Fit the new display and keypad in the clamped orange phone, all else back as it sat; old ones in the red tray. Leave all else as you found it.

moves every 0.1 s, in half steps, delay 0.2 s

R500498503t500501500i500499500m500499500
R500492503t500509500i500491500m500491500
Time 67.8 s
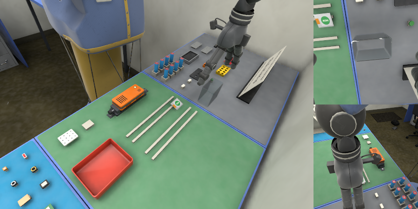C548 R560588375500600500576500565152t500408677i515590678m485590678e464474332

R497484503t500512500i500488500m500488500e495480509
R489478501t500511499i500489499m500489499e486462514
R477474500500498500500t500508499i500490499m500490499e475462508
R463482498500482500500t500507500i500489500m500489500e465476495
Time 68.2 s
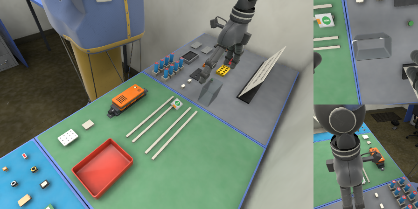C548 R559585375500600500576500565136t500420677i515578678m485578678e462470334

R450496495500462500500t500506500i500488500m500488500e459488485
R435508491500450500500t500506500i500495500m500495500e448492476
R421514490500446500500t500507500i500495500m500495500e437494470
R411518490502446501500t500503500i500499500m500499500e431496468
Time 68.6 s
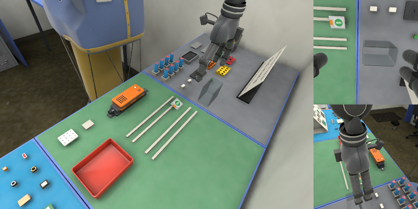C548 R548584374500600500558500581116t500428677i515566678m485566678e452465331

R408516490502444501500t500506501i500490500m500490500
R409516488500444500500t500501500i500499500m500499500
R409518488499446502500t500503500i500497500m500497500
R409518488500446503500i500503500m500503500e428520465
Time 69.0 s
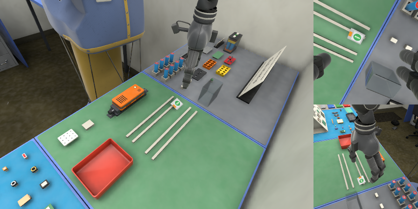C548 R525589371501600501514499599105t500433677i515561678m485561678e436464325

R411516490502444501500
R409518488502444501500
R409516488500446503500
R411516490499446502500e424508483
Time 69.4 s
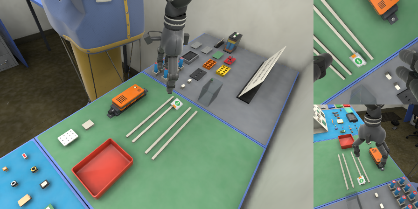C548 R505593368500600502471498596106t500435677i515563678m485563678e419467318

R411516490499444502500e419508483
R415516491500446503500e423514484
R428514491500450503500e432518486
R444518493499462502500e450518488
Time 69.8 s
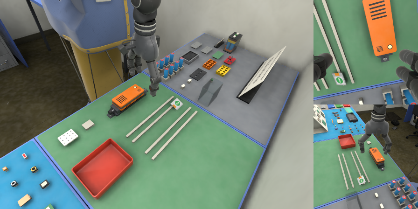C548 R486597366499600502435498576106t500435677i515563678m485563678e401469315

R461522497500478500500e465520490
R480524499
R492520501
R499512502499500502500
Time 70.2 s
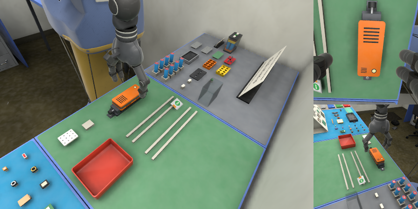C548 R478602365499600502425498566106t500435677i515563678m485563678e394473313

hold
hold
hold
hold
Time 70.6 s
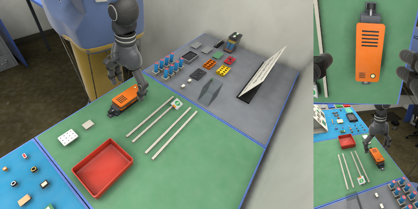C548 R478604364499600501425498566106t500435677i515563678m485563678e395474312

hold
R501496506
hold
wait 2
R499504504t500506500i500495500m500495500
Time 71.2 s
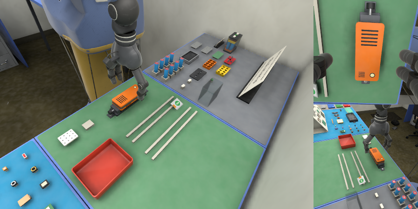C548 R478604365499600501425498566106t500435677i515563678m485563678e395474313

R499512507t500513500i500488500m500488500
R498524512i500488500m500488500
R498534512500498500500i500488500m500488500
R498540509t500504500i500488500m500488500
R498540506t500503500i500488500m500488500e514528488
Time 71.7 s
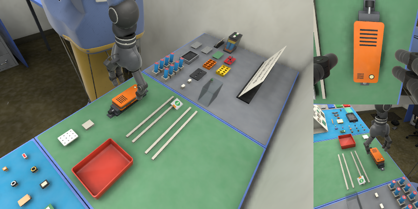C548 R478609366498600502424498565082t500447677i515551678m485551678e398477311

R498530506t500507500i500488500m500488500
R499518504t500511500i500488500m500488500
R500506503t500512500i500488500m500488500
Rt500512500i500489500m500489500
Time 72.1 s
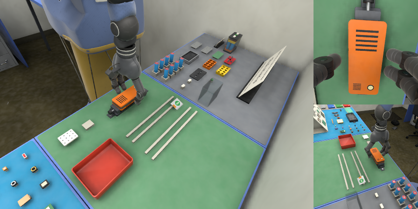C548 R477616367498600502424498565065t500452677i515539678m485539678e401481309

Rt500513500i500501500m500501500
Rt500505499i500495499m500495499
Rt500516495i500486496m500486496
Rt500525491i500476493m500476493
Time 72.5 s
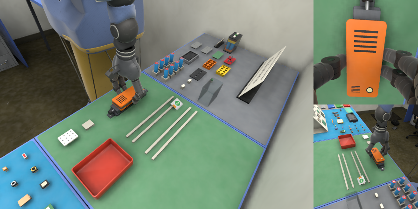C548 R477616367499600502424498565050t500462678i515535679m485535679e401481309

Rt500529490i500474492m500474492
Rt500529490i500474492m500474492
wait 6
R500494503
R500488503
R500482503
R500476503
R500470503
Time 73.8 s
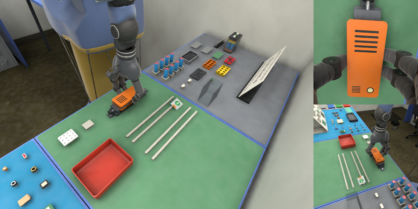C548 R477616367498600502424498565047t500463676i515533678m485533678e401481309

R503466500
R516460480e480480509
R534462458e484482507
R554484430e498502499
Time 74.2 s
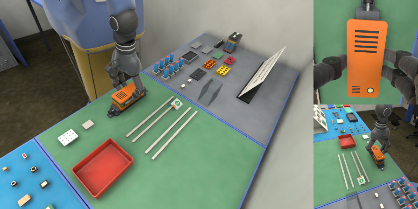C548 R478609366499600502424498565047t500463676i515533678m485533678e398477311

R566512412e518522491
R572526404e527528489
R573526403e536528490
R573524403e542526493
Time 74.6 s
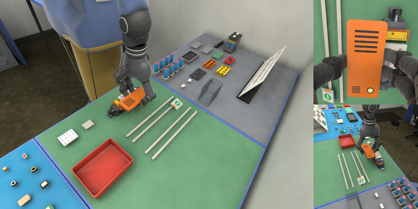C548 R490608349498600502424497565047t500463676i515533678m485533678e401479310

R571524406e546526494
R564526418e543526494
R551526433e538526495
R531526461
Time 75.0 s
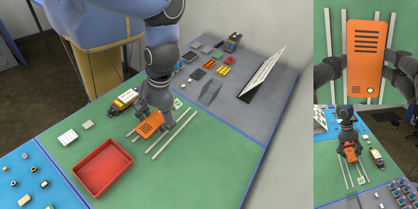C548 R505614328498600503424497565047t500463676i515533678m485533678e411483309

R515526484
R505520497
R500514503
hold
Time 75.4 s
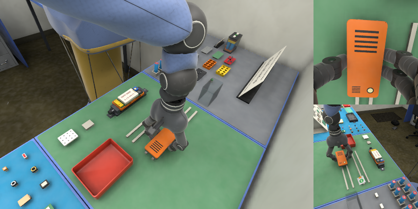C548 R511621319498600502424497565047t500463676i515533678m485533678e415487308

R499500502
hold
hold
R500496503t500522494i500480495m500480495
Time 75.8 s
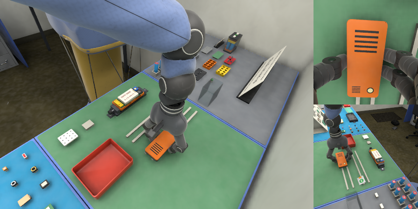C548 R511622319499600502424498565047t500463676i515533678m485533678e415488308

R500494503t500508499i500493499m500493499
Rt500499500i500501500m500501500
Rt500498500i500502500m500502500
Rt500497500i500503500m500503500
Rt500497500i500504500m500504500
Rt500493499i500509499m500509499
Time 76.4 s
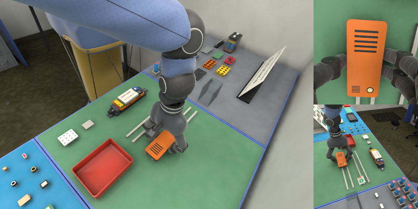C548 R511622319499600502424498565053t500460677i515535679m485535679e415488308

R500496503t500495499
R500490503t500498500i500505500m500505500
R500480503
R500470503
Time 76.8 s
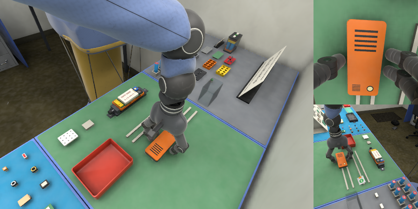C548 R511622320499600502424498565066t500454676i515543678m485543678e415487308

R500464503
R500468503
R500476503
Re505492504
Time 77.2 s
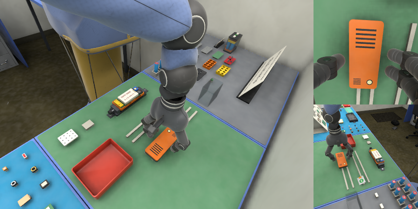C548 R511616319499600501424498565066t500455677i515544678m485544678e413484309

R500494503
hold
R500498503
hold
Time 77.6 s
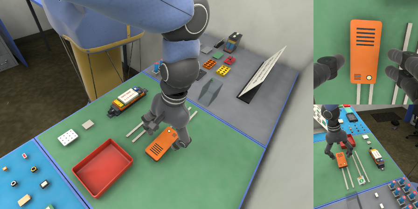C548 R511614319499600502424498565066t500455677i515544678m485544678e413483309

Rt500493502i500507501m500507501
Rt500478504i500522503m500522503
Rt500466503i500535502m500534502
Rt500464499i500534499m500534499
Ri500524497m500524497
Rt500485496i500515497m500515497
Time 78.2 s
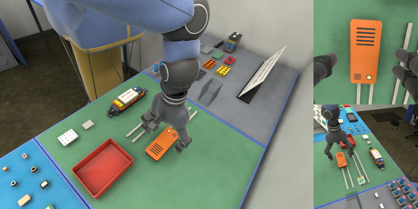C548 R511614319499600502424498565131t500422681i515576681m485575681e413483309

Rt500492497
Rt500496498
R500496503t500503500i500496500m500496500
R500490503t500512500i500488500m500488500
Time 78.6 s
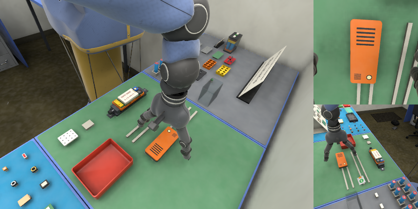C548 R511614319499600502424498565152t500408677i515591678m485590678e413483309

R498480506t500512500
R492472514t500510499i500490499m500490499
R481470526t500508499i500490499m500490499
R463480552t500506500i500489500m500489500
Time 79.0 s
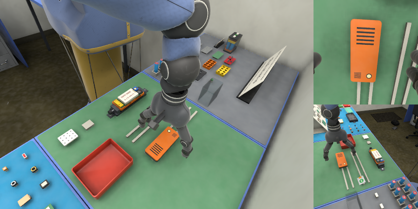C548 R511611320499600501424498565137t500420677i515579679m485578679e412481310

R443494577t500506500i500488500m500488500e467498499
R432504591t500507500i500488500m500488500e463498498
R429504597t500507500i500488500m500488500e461500497
R428504602t500508500i500488500m500488500e468502498
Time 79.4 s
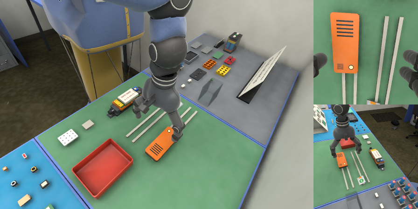C548 R501609333499600501424499565115t500428677i515566678m485565678e404479310

R427506600t500508500i500488500m500488500e476504498
R431506596t500509500i500488497m500488496e481504498
R438508586t500509500i500488492m500488491e488504498
R455514562t500510500i500488486m500487484
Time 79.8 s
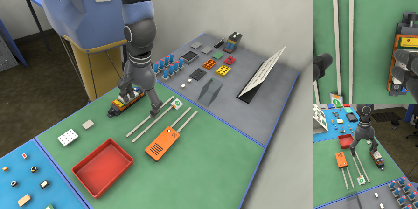C548 R484610357499600501424499565088t500439677i515549677m485549677e399478310

R473520540t500509500i500489485m500492489
R488522521t500511495i500496492m500496492
R495518509t500512489i500498495m500498496
R499508504t500512485
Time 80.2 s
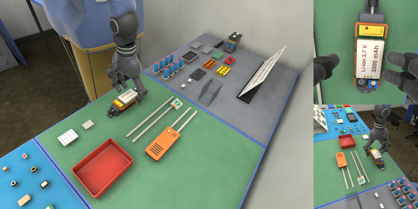C548 R477614366499600501424498565062t500451676i515535662m485536663e400480309

R500500503t500511490i500498498m500498498
Rt500510500i500493498m500494498
Rt500499501i500499500m500501500
Rt500500496m500501500
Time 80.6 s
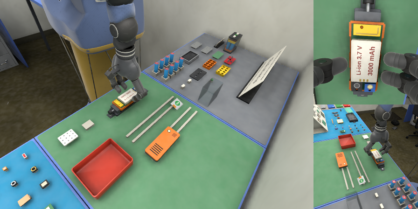C548 R477616366499600502424498565047t500464662i515534660m485534660e400481309

R502502501499500502500t500497496i500503501m500503501
R502506501t500499497
R502504501t500499498
R500500503i500501500
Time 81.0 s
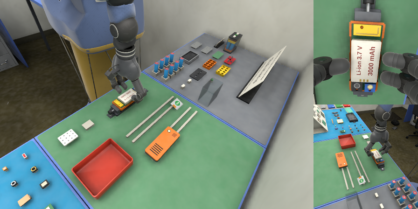C548 R477616366498600501424498565046t500465660i515533660m485534660e402482309

hold
hold
Rt500503500i500496500m500496500
Rt500510500i500495500m500495500
Ri500495500m500495500
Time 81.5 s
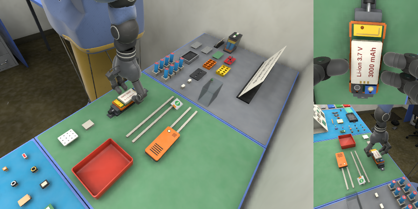C548 R477617366498600501424498565044t500466659i515532660m485532660e402482309

Rt500505500i500495500m500495500
Rt500498500i500499500m500499500
Rt500501499i500497499m500497499
Rt500505497i500495498m500495498
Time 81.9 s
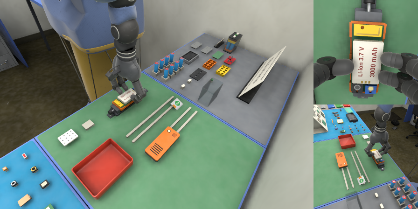C548 R477617366498600501424498565036t500470659i515529660m485529660e402482309

Rt500508496i500493497m500493497
hold
Rt500509496i500492497m500492497
hold
R500496503
R500494503
R500490503
R500484500
R498476496
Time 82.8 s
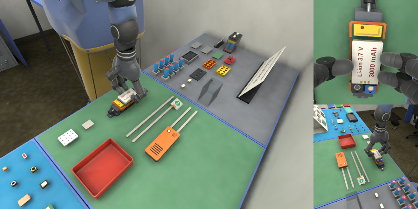C548 R477617366498600501424498565036t500471659i515529660m485529660e401481309

R494468488
R483462463e434488506
R470460435e405492506
R459462411e387506504
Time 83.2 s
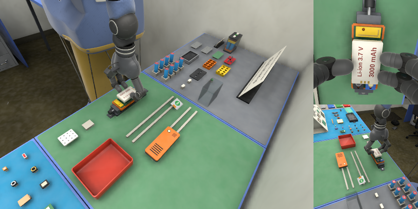C548 R475610362498600501424498565036t500471659i515529660m485529660e393479310

R454470398e387520504
R455504397e403534499
R460538409e434548493
R474566443e471552485
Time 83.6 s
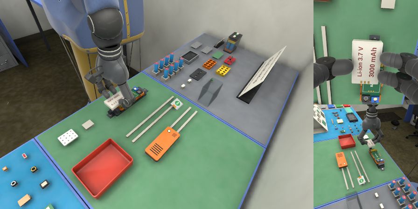C548 R466606341499600502424498565036t500471659i515529660m485529660e370482311

R489578476e502548481
R498564496e513536484
R500542503e509526489
R500524503
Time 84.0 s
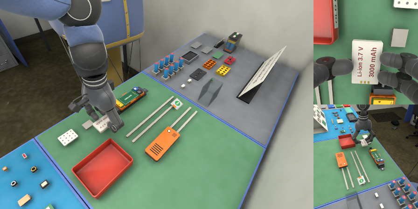C548 R462620332498600502424497565036t500471659i515529660m485529660e368491308

R499512502
R500504503
hold
hold
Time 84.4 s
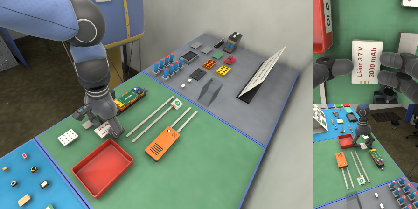C548 R462625332498600501424498565036t500471659i515529660m485529660e369493307

hold
Rt500504498i500496499m500496499
R499496502t500501500i500499500m500499500
Rt500498500i500502500m500502500
R500496503t500497500i500503500m500503500
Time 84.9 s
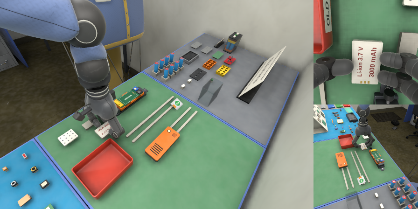C548 R462625332498600501424498565036t500471659i515529660m485529660e369493307

Rt500496500
R500496503
R500488503
R502480504
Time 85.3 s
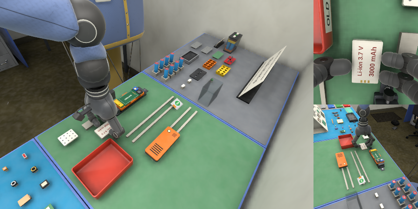C548 R462625332498600501424498565042t500467659i515531660m485531660e369493307

R504468511
R509460518500498500500
R514464527500484500500e511476506
R519474531500468500500
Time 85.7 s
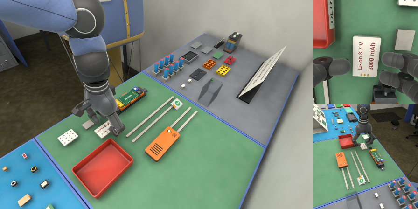C548 R463618335498600501423498563042t500467659i515532660m485532660e369490308

R521484535499456502500
R523490539499450502500
R525494546502448501500e546486501
R528494551502446501500e550482502
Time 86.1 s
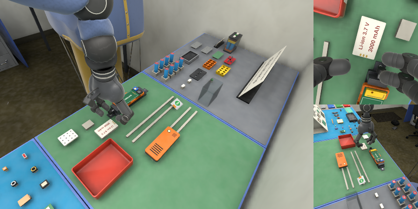C548 R468615342497600500406498534042t500467659i515532660m485532660e377485309

R530494552500446500500e553484501
R530496552500448500500e553488501
R530496552500448500500e554490503
R530494552500448500500e555490506
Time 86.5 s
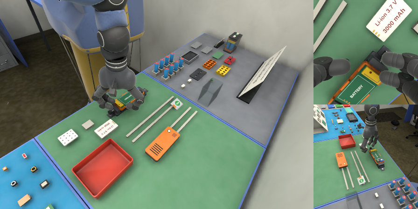C548 R474615351497600499400497498042t500467659i515532660m485532660e390480309

R530494552502448501500e555490506
R530496552502448501500e555490508
R530496552500448500500e555490508
R528494551500448500500e552492509
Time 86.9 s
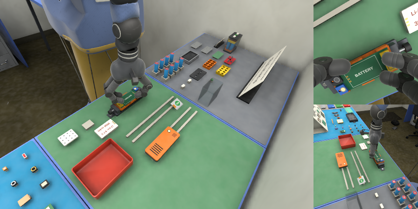C548 R481614364497600498411496455042t500467659i515532660m485532660e404477311

R523496542500450500500e542496508
R518500532500456500500e530500504
R514508527502470501500e528508500
R511516524502486501500e528514497
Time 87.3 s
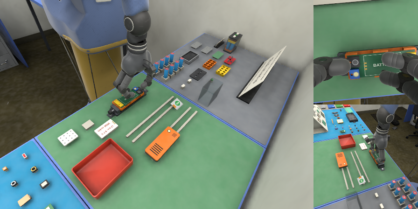C548 R486614372498600497432496426042t500467659i515532660m485532660e416474314

R507520516501496498500e518518497
R504516508e505518494
hold
R500500503500500500500
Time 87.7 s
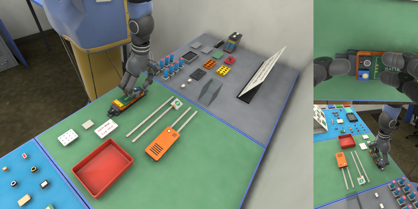C548 R488618374498600497435497424042t500467659i515532660m485532660e422477314

hold
hold
R502500501t500508500i500495500m500495500
R502500501499500502500
Ri500495500m500495500
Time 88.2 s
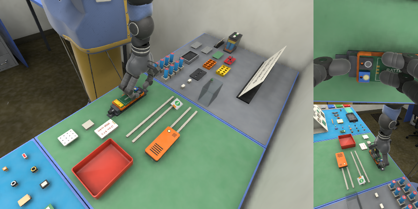C548 R488618374498600497435497424041t500468659i515531660m485531660e422477313

R500498503i500495500m500495500
Rm500496500
Rt500499499i500498499m500498499
Rt500501500i500496500m500496500
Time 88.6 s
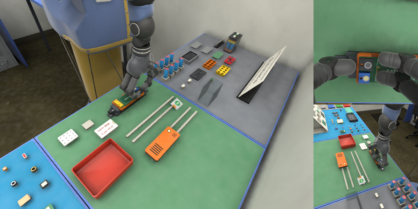C548 R488619374497600497435496424027t500475659i515524660m485524660e423477314

Rt500503500i500495500m500495500
Rt500504500i500495500
Rt500504500i500495500m500495500
Rt500504500i500495500m500495500
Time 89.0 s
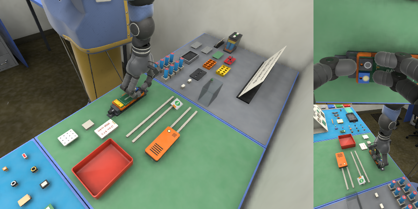C548 R488619374497600497435496424020t500477659i515519660m485520660e423477314

Rt500504500i500495500m500495500
Rt500504500i500499500m500499500
Rt500504499i500500499m500500499
Rt500503498i500496498m500496498
